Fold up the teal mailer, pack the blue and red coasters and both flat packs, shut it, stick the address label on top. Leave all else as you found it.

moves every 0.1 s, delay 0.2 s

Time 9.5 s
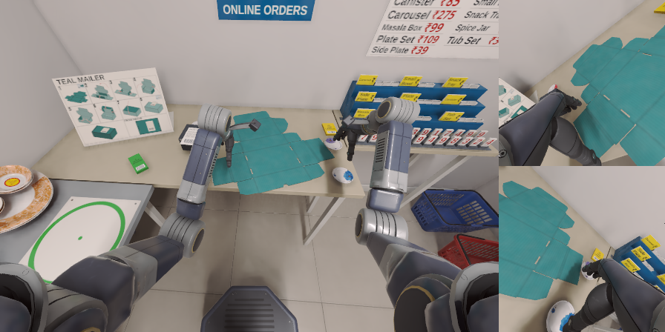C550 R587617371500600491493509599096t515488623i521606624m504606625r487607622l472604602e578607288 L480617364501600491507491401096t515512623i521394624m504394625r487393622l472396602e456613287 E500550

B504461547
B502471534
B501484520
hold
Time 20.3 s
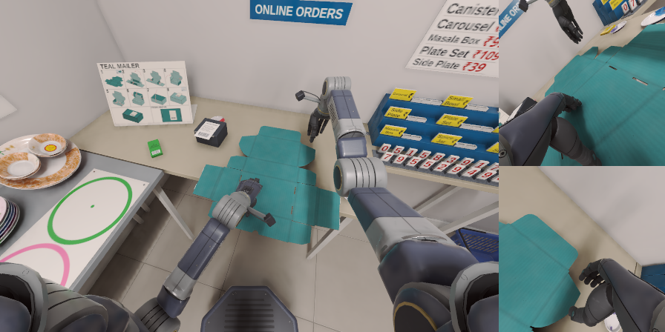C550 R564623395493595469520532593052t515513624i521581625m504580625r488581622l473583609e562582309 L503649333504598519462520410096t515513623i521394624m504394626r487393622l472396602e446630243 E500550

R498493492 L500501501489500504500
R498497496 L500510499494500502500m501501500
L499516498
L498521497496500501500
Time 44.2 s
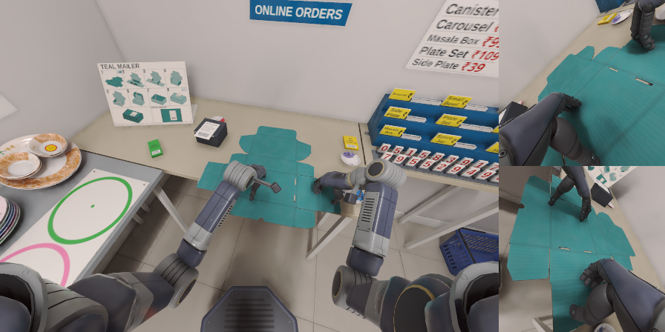C550 R570646334508599493433511574049t515516624i518583626m504578626r488578622l472580609e562627259 L507647347500600502460502409096t514510624i521394624m504389625r487393622l472396602e453626265 E500550

Ri502496500 Lt502503499m499505501
Ri503496500 Lt502503499m499505501
Ri503495500 Lm499506501
R498503494i502495500 L498504496m499507501
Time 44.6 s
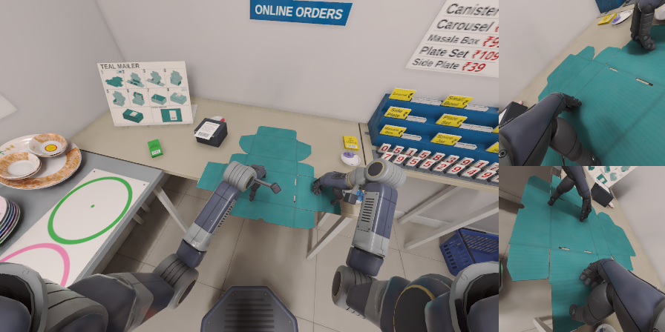C550 R570646334508599492433511574048t515516624i520582625m504578626r488578622l472580609e562627258 L507647347501600502459502409096t515512623i521394624m504390625r487393622l472396602e453626264 E500550

R497503489 L498504494
R496502486i500496500 L497504493t501499500m500507502
R496502486m500500499 L497504492m500507502
R497502490 Lt501498501
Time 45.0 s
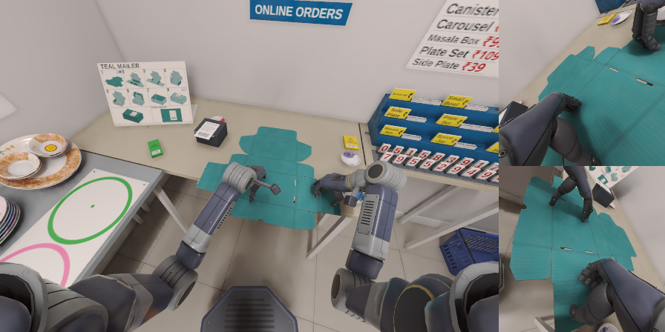C550 R569646331508599492433511574046t515516624i522578625m504578626r488578622l472580609e562628257 L507647346501600502459503409096t515513622i521394624m504391624r487393622l472396602e452626264 E500550

Lt501497501m500508502
Ri500500501
Ri500501500 L499505497t502497500m500508501
Rm500500501 Lt501496500
Lt501496501m500509501
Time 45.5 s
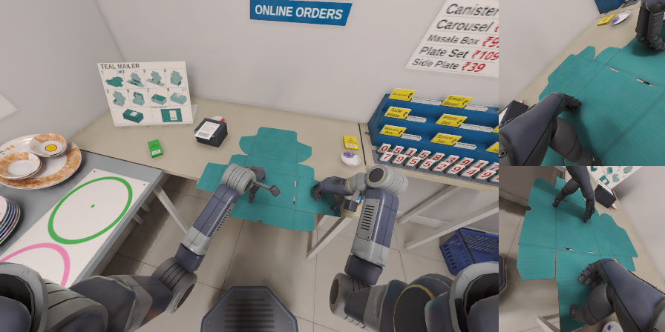C550 R569646329508599492433512573045t515516624i522576626m504578625r488578622l472580609e560629255 L506647345501600503459503409096t516512623i521394624m504392625r487393622l472396602e452627263 E500550

Ri500502500
Rt500498500i499503500m500501500r500501500l500501500
R499489501499501500500t500490500i499513500m500511500r500510500l500510500 L499496497
R499472503500503500500t500484500i499521500m500516500r500515500l501512499 L499485497m501507502
R499469510501508499500t500487500i500514500m500514500 L499483496t499501500m501501501
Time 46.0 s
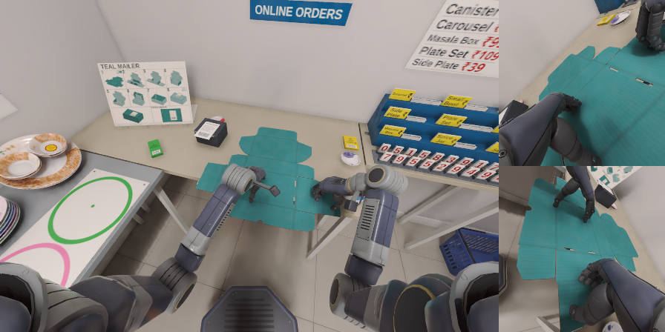C550 R569646329508599492433512573046t515516624i522576625m504578625r488578622l472580609e560629255 L506647345501600503460503409096t516510623i521394624m504394625r487393622l472396602e452627263 E500550

R498478516501513500500i500505500m500506500l500505498 L498490493t499504500m500495500
R498484520501516500500i500499500 L497496492500499500500m500494499
R498486521501517500500 L497497492
R498487521501517500500 L498498492t500501500m500498499
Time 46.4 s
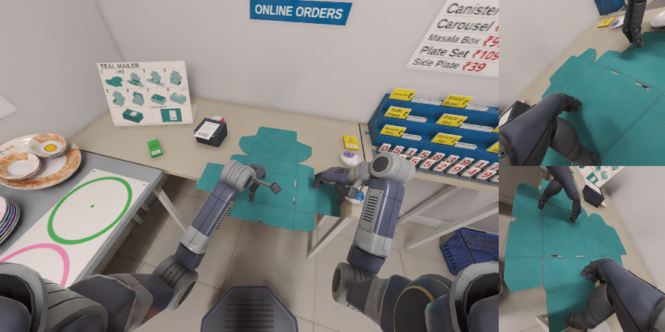C550 R568635333507599491442511581079t515501624i521595625m504594625r488593622l473593608e563627261 L506642343500600501460501409096t516510623i521394624m504398627r487393622l472396602e452626263 E500550

R498487521502517500500 L498498493
R498486521502517500500 L497498493
R498486520502516500500 L497498492500499500500
R498486520502516500500 L497498492
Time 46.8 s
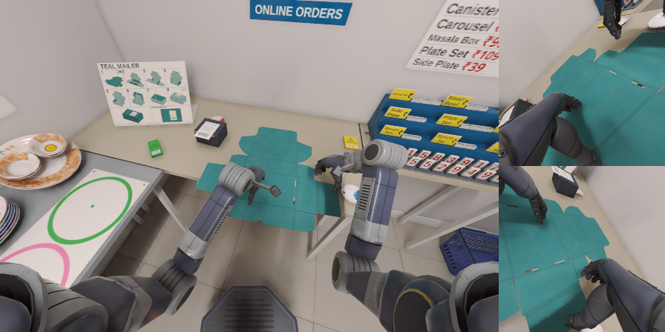C550 R568629343504599491466510593079t515500624i521593625m504594625r488593622l473593608e563624267 L505641340500600501461501408096t515512623i521394624m504394625r487393622l472396602e452627261 E500550

R498486521502517500500 L497498492
R498487521501517500500 L497498492
R499487520501517500500 L497498493
R499486520502517500500 L497498493
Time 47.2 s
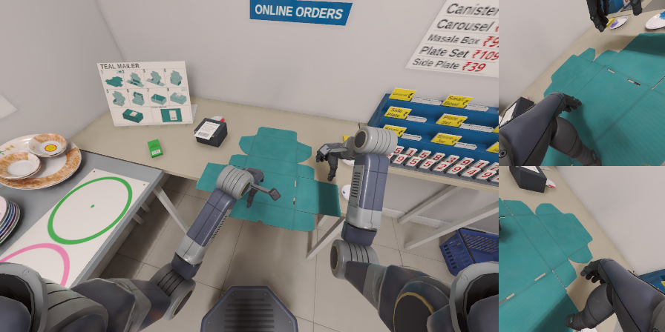C550 R567624351502600492488508599079t515500624i521593625m504594625r488593622l473593608e563621274 L504641337500600501461501408096t515512623i521394624m504394625r487393622l472396602e451628259 E500550

R498486521502516500500 L498498492500499500500
R497484528501512500500 L498504494
R496482537 L499513497
R496481540 L499517498502500499500
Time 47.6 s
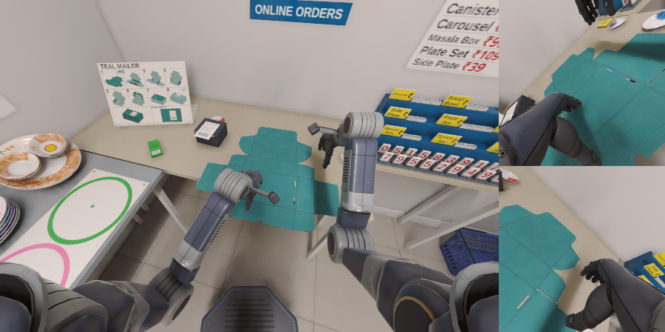C550 R567618361500600494514506599079t515500624i521593625m504594625r488593622l473593608e562616283 L503640334500600501462501408096t515512623i521394624m504394625r487393622l472396602e450628257 E500550

R496483539 L499516498504500499500
R496486532 L499512497509500498500
R498490525 L499507495514500497500
R498496522 L498505494516500497500
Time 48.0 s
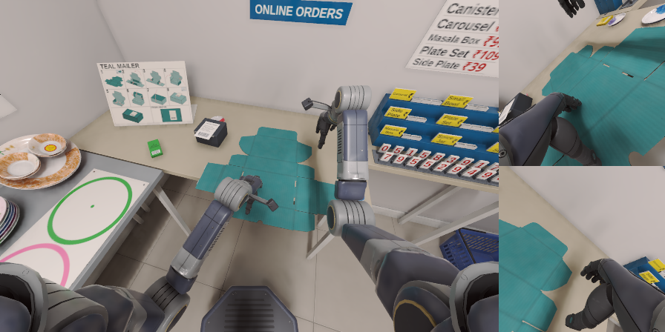C550 R565610380499600493521507597079t515500624i521593625m504594625r488593622l473593608e562604296 L503646333501600504462504408096t515512623i521394624m504394625r487393622l472396602e448630251 E500550

R498501522 L498505495517500496500
R499506522500500500500 L499506496517500496500
R500510522499500500500 L499506496517500496500
R500508515 L499505497512501497500t499500500
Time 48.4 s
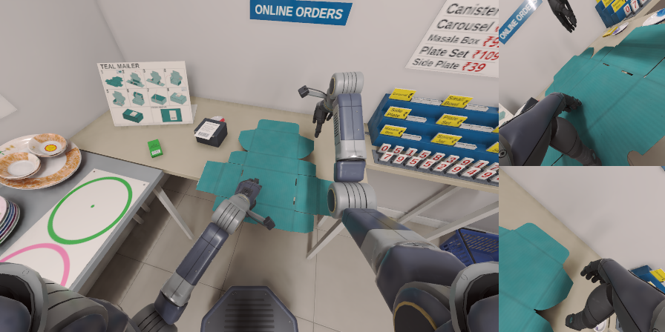C550 R564608391499600493521507598079t515500624i521593625m504594625r488593622l473593608e561595303 L503649333506596527463527411096t515512623i521394624m504394625r487393622l472396602e444630236 E500550

R500502505
R500499500
L500500499
hold
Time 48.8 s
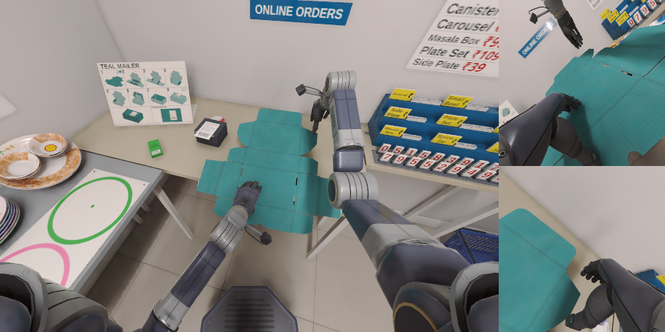C550 R564611398499600492521508597079t515500624i521593625m504594625r488593622l473593608e560590306 L503651332510590543464543417096t515513623i521394624m504394625r487393622l472396602e441629227 E500550

Lt499499500
Lt499498500
R499499498
R499499497 L500500500
R499499497 Lt500499501
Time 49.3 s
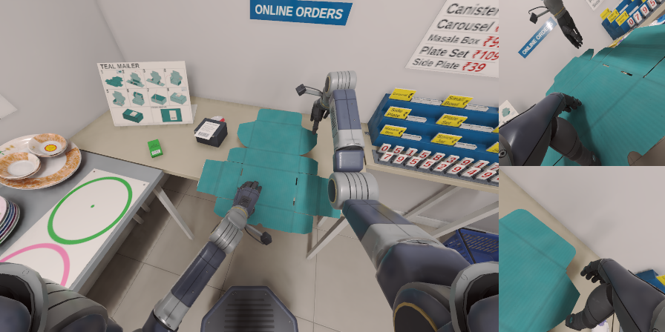C550 R564611398499600492521508597079t515500624i521593625m504594625r488593622l473593608e560591306 L503651332510590542464543417096t515513623i521394624m504394625r487393622l472396602e441629227 E500550

hold
Lt501498501
hold
R500502500499500501500
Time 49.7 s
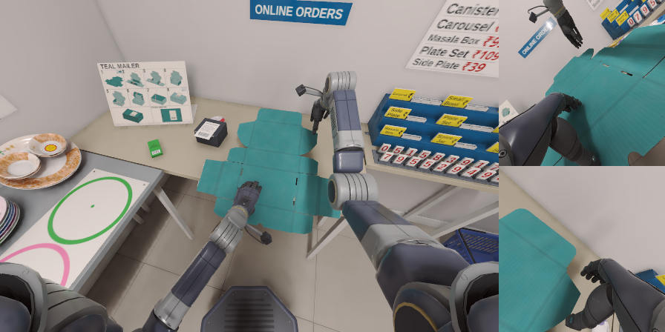C550 R564611398499600493521507597079t515500624i521593625m504594625r488593622l473593608e560591305 L503651332510590542464543417096t514512623i521394624m504394625r487393622l472396602e441629227 E500550

R501512504496500502500
R503523508494501502500
R503527509492501502500
R502526507492500502500 Lt501499500
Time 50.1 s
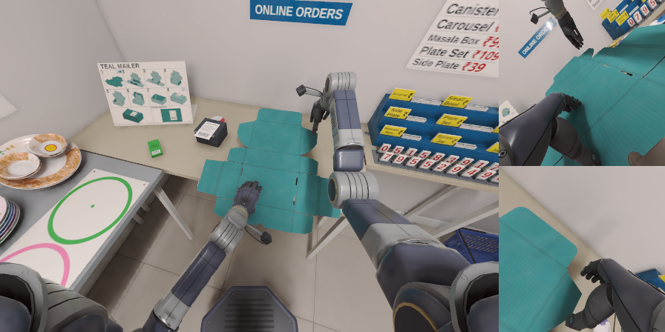C550 R565614399498599490521511597079t515500624i521593625m504594625r488593622l473593608e561589306 L503651332510590542464543417096t515512623i521394624m504394625r487393622l472396602e441629228 E500550

R500522502491500502500
R498518494490500502500
R496510484491500502500
R496504479492500502500
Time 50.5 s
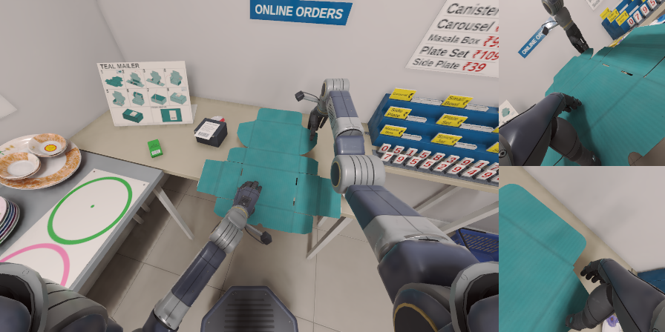C550 R565625401494597476521525595079t515500624i521593625m504594625r488593622l473593608e560578311 L503651332510590542464543417096t515512623i521394624m504394625r487393622l472396602e441629227 E500550

R498501486
Lt501498500
hold
R499499498 Lt501497500
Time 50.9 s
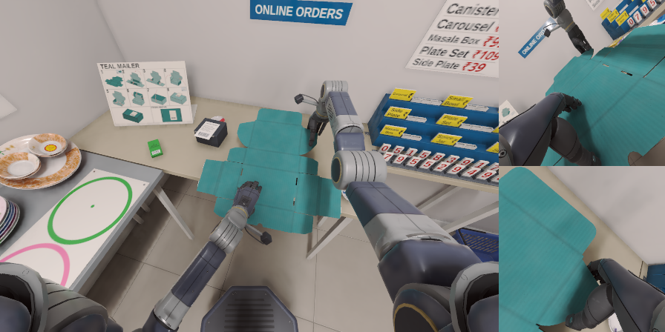C550 R564628395492593465520536591079t515500624i521593625m504594625r488593622l473593608e560578311 L503651332510590542464543417096t515512623i521394624m504394625r487393622l472396602e441629227 E500550

Lt501496501
hold
hold
Lt500498501
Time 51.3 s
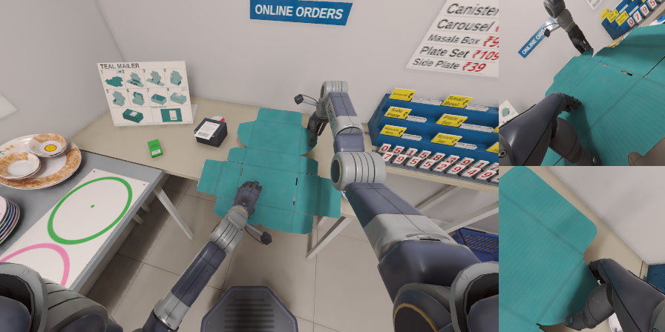C550 R564628395492593465520536591079t515500624i521593625m504594625r488593622l473593608e560578311 L503651332510590542464543417096t516509623i521394624m504394625r487393622l472396602e441629227 E500550

hold
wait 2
R500498497 L500500501498499501500t500499500
R499497495 L500500502495499501500
R499498494 L500500503494500501500
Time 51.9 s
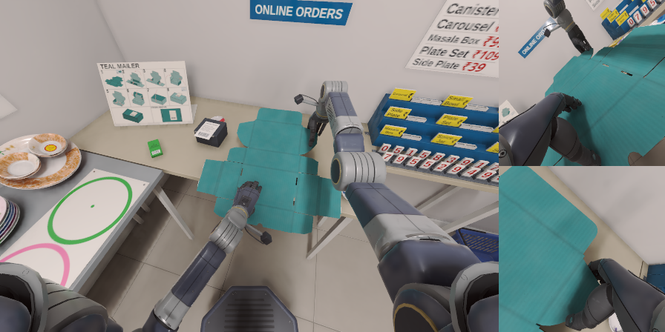C550 R564628395492593465520536591079t515500624i521593625m504594625r488593622l473593608e560578311 L503651332510590542464543417096t516508624i521394624m504394625r487393622l472396602e441629227 E500550

R499498495 L500500503493500502500t499500500
R499496495 L500499502489500503500
R499496496501500500500i501499500 L500499502484500503500
R499497497 L500501503482500504500m500498501
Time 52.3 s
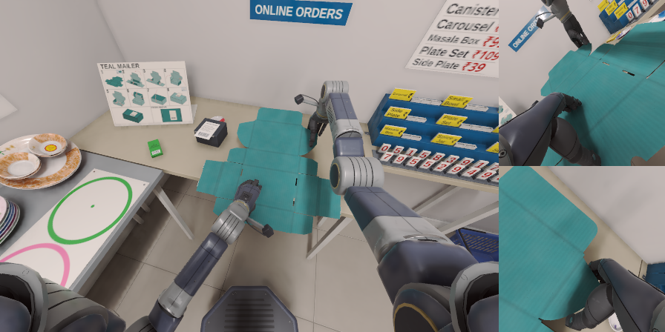C550 R564627393492594466520535591079t515500624i521594625m504594625r488593622l473593608e560581310 L503650334507594533463533413096t516509623i521394624m504395625r487393622l472396602e442630233 E500550

R498496497501500500500i501498500 L500504503483500504500t500503500
R498495497502500499500 L500507502484500504500
R499494497502500499500i500498501 L500511501484500505500t500503500m499496501
R499491496503500500500 L499514500485500505500
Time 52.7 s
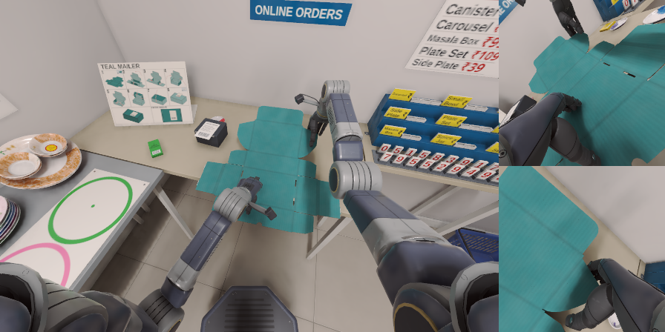C550 R563626392492594467521534592079t515500624i521594625m504594625r488593622l473593608e560584309 L503648335503599512462512408096t515511623i521394624m504396625r487393622l472396602e447630246 E500550

R498489495503500500500 L499517499487500505500m500495501
R497484491503500499500 L498518498490500504500m500494501
R497481489 L498518497m500493502
R498488493501500500500i500498500
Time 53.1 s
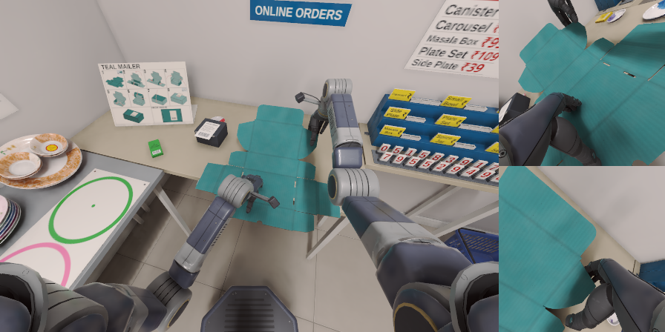C550 R563621391493596471521529593079t515500624i521594626m504594625r488593622l473593608e560588308 L504647336499600501462501407096t515512623i521394624m504397624r487393622l472396602e450629256 E500550

Lm500492502
R500500501 Lm500491502
Ri500498500
R500498499 Lm500490502
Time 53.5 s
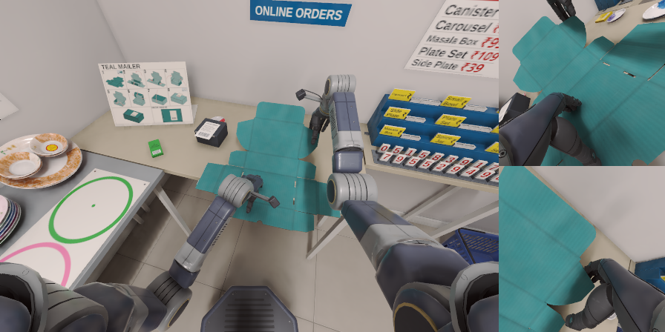C550 R562617388493596473521528594079t515500624i521593625m504594625r488593622l473593608e560591307 L504647336499600502462501407096t515512623i521394624m504397624r487393622l472396602e450629256 E500550

R498489490502499499500 Lm500489502
R497481480504499499500 Lm500488502
R497479475504497499500 Lm500488501
R497480474503495499500 Lm500487500
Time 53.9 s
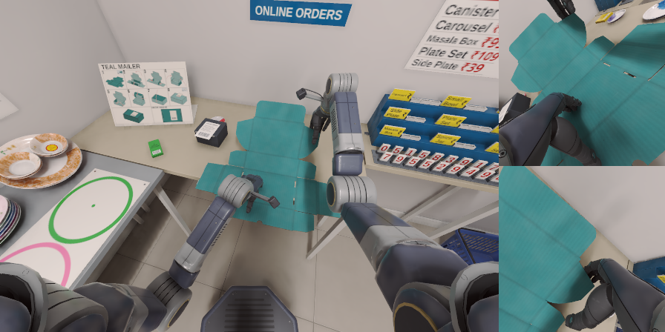C550 R562614385494597475521525594078t515500624i521593625m504594625r488593622l473593608e560593306 L504647336499600502462502407096t515512623i521394624m504397626r487393622l472396602e450629256 E500550

R498483474503491499500i499498500
R499486473504487499500 Lm500487499
R500489472503485500500
R499491471502483501500i500499500r500501500 Lm500487499
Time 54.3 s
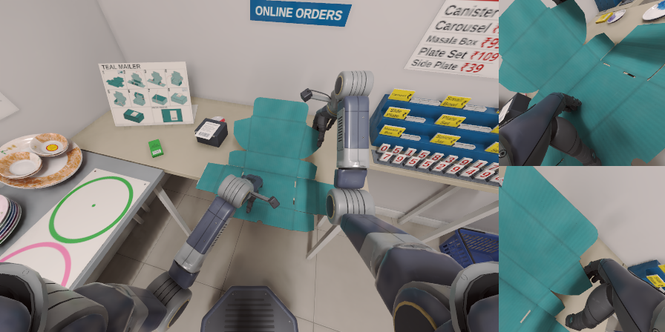C550 R561605373498598482511518598078t515500624i521593625m504594625r488593622l473593608e561600301 L504647336500600502462502407096t515512623i521394624m504396626r487393622l472396602e450629256 E500550

R499493471502483501500
R500495472502483500500i501499501
R499497472502483500500e510509489 Lm500491499
R499498472502483501500t500496500i501502501m500504500r500504500l500505498e526507485 Lm500496500
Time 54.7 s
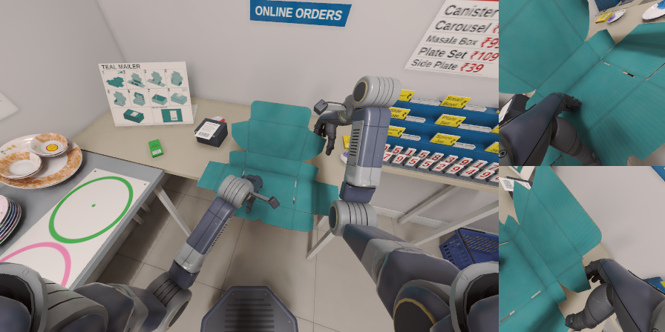C550 R561601361502599486489514598079t515500624i520593625m504594625r488594622l473594608e563606296 L504647336499600502462502407096t515512623i521394624m504391625r487393622l472396602e450629256 E500550

R500501473501483501500t500495500i501504500m500505500r500505500l500506497e537505481
R501504473500483501500l500504498e535503479 Lm500503502
R501506474499483501500t500493499i501507499m500507500r500507500l499506497e528503480 Lm500507503
R501508478499483501500i500506499e522503482 Lm500510504
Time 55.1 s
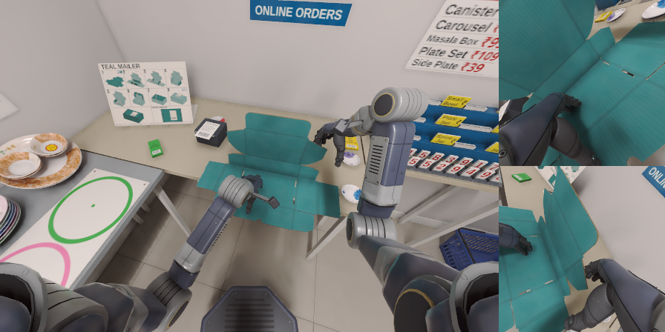C550 R560600346505599491461510591088t515496624i521599625m504598625r488598622l473597606e573610288 L504648336499600501462501407096t515513623i521394624m504379623r487393622l472396602e450629256 E500550

R502511488499483500500i500504499e518502485 Lm500513504
R503514498499483500500t500498500m500502500r500502500l500503498e515499488 Lt500498501m500515505
R501518504499484500500t500498500i501501499m500503500r500503500e512499490 Lm500518505
R498522506499486500500i501500500l500502499e510500490 Li501500500m500520505
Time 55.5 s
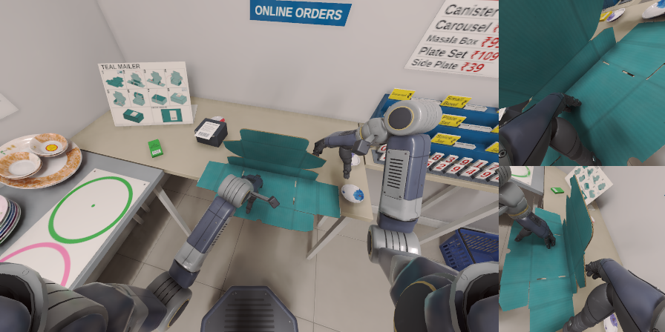C550 R561604338507599492438510578096t515489623i521607624m504604626r488604622l472602603e584611280 L504648336499600501462501408096t515513622i521394624m504379623r487393622l472396602e450629256 E500550

R496525508500487500500i501499500e510500490 Lt500498501m500522505
R494527509500489500500i501496501e506501492 L497516496m500524505
R493527510500491500500i501495502 Li501498499m500527504
R492525511500493500500i500493503 Lm500529503
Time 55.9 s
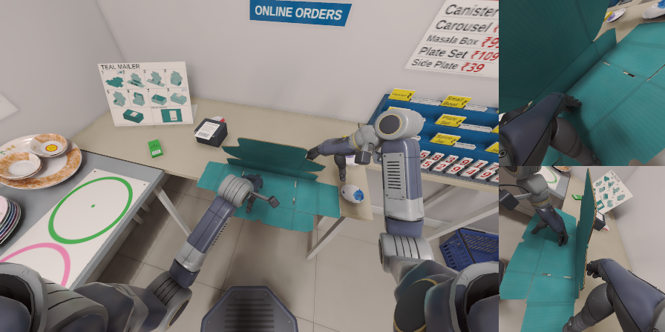C550 R561614341508599494423510563096t515488623i521607623m504606626r487607622l472604603e589611275 L504648336500600501462501408096t515513623i521396625m504382623r487393622l472396602e450629256 E500550

R492524510500495500500i500493502 Li501497499m500530503
R493523509500496500500 Lm500529503
R495522508i501498500 Lm500528504
R496521506i501499500 Lm500527504
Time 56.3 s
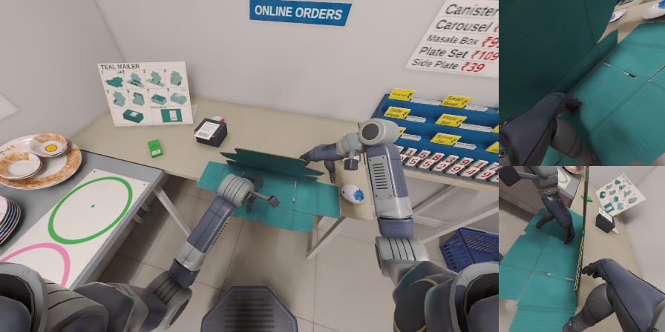C550 R558624345508599494417510555096t515488623i521600626m504606626r487607622l472604602e587612274 L504648336500600502462501408096t515512623i521395624m504389623r487393622l472396602e449629256 E500550

R497517501501500500500i501500500
R497513496501500501500 Li500501500
R497510493501500502500i501499500 Lt500501500m500523504
R498509491502500502500 Lm500521504
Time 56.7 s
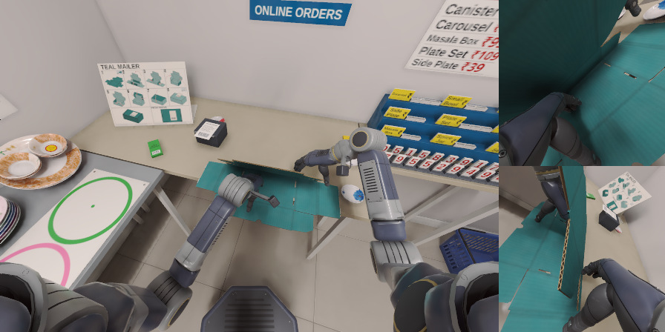C550 R556633347508600495416509554096t515488623i520598626m504607626r487607622l472604602e585615272 L504648336500600502462502408096t515511623i522393624m504396624r487393622l472396602e449629256 E500550

R498510490502500502500i501498501 Lm500520504
R497511490501499502500 Li499500500m500519503
R497510493500499501500i503495502 Lm500518503
Ri504494502 Lm500518503
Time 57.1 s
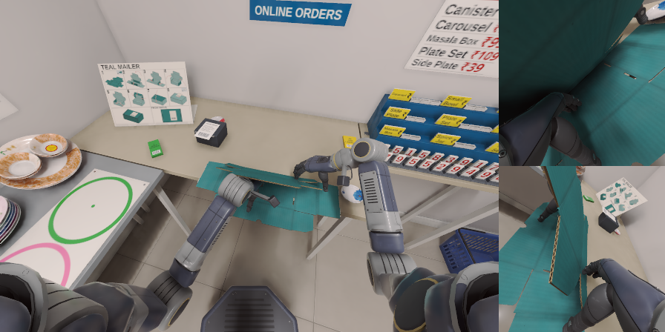C550 R556637345503600499416503555096t515488623i518600625m504607626r487607622l472604602e582619267 L504647337500600502462502408096t515512623i522394624m504397625r487393622l472396602e450629256 E500550

Lm500517503
hold
Ri507495501 Lm500516503
Ri508495501
R498503500496498497500t500513501i505491501m500491500r500491500l500494503 Lm500515503
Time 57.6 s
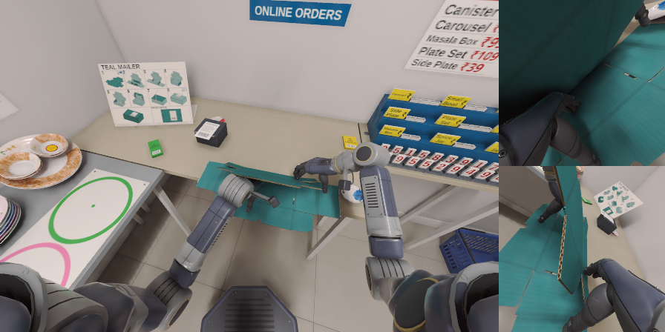C550 R556637344501600501417500555096t515488623i517600626m504607626r487607622l472604602e581620265 L504647337500600503462502408096t515512623i521394624m504397625r487393622l472396602e449629256 E500550

R499498505496498496500t500516502i504487501m500488500r500488500l500491505
R500495509496499496500t500514501m500489500r500490499 Lm500514504
R503493512t500511500i502488500m500489500r500490499l501494503 Lm500513504
R506493513499501499500t500510500i501489500m500488500r500489500l501492503
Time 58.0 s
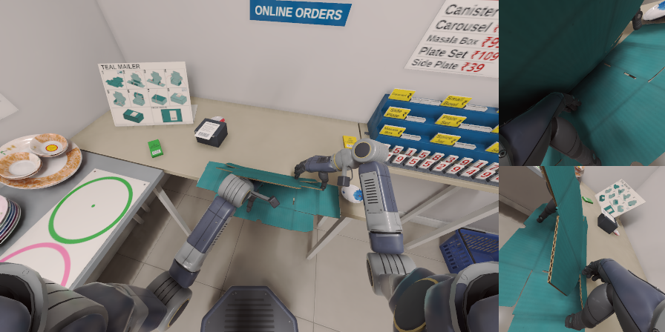C550 R556636346503600499416503555080t515501625i520596625m504597626r488597622l472597606e582619267 L504647337500600503462502408096t515512623i521394624m504396626r487393622l472396602e450629256 E500550

R508493514501502501500t500510500i500489500m500488500r500487500l500489502 Lm500512503
R511496515502503503500t500504500i500495500m500494500r500489500l500488501
R514501514504505505500t500502500i500502500m500495500r500495500l500497500 Lm499511503
R516505513506506506500t500502500m500496500r500497500l500497500
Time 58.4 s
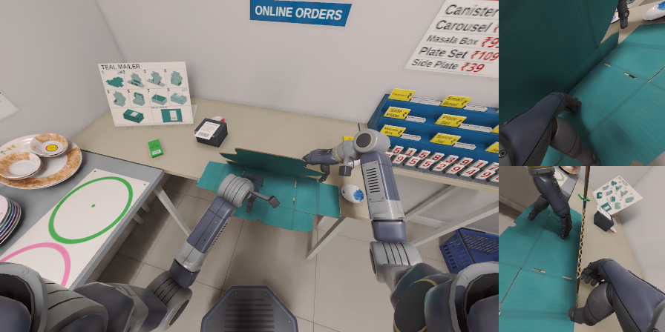C550 R558634351503600498417504556057t515512625i521584625m504584626r488585622l473587610e584615272 L504647336500600502462502408096t515512623i521394624m504396626r487393622l472396602e450629256 E500550

R517507513506507507500i500496500m500499500 Lm499510502
R518510513507508508500t501513498i500489499m500497499r500499500
R519513513508508509500t502525494i500482498m500493498 Lm500509502
R515511510506507507500t500498500i500498500m500499500
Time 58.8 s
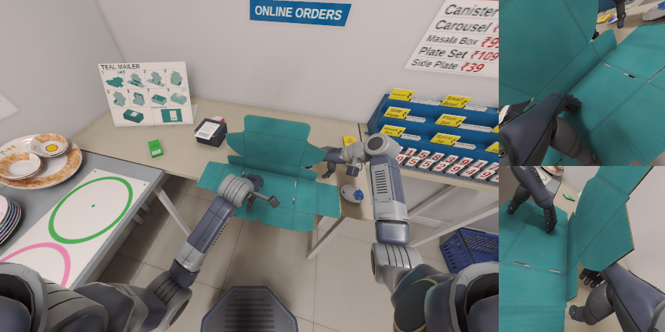C550 R566636358492599506424490564050t515516625i521582625m504579626r488578621l473580610e584616271 L504647336500600502462502408096t515512623i521394624m504396626r487393622l472396602e449629256 E500550

R507505505
R501501501501501500500 Lm499508503
hold
Ri501501500
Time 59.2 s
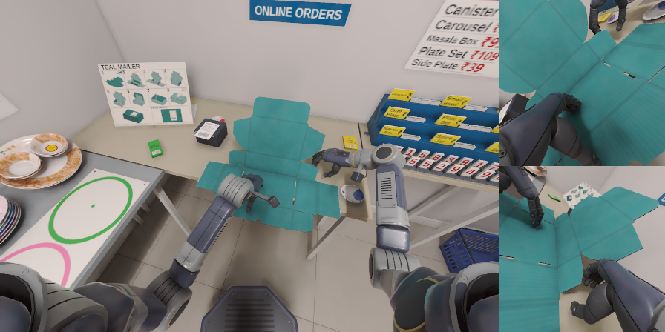C550 R571640362485598514431479569042t515519624i520576625m504577625r488578621l473580610e583618268 L504647336500600502462502408096t515512623i521394624m504395625r487393622l472396602e449629256 E500550

Rt500499500 Lm500507504
R498500501i501501500
R498501502
R498501502
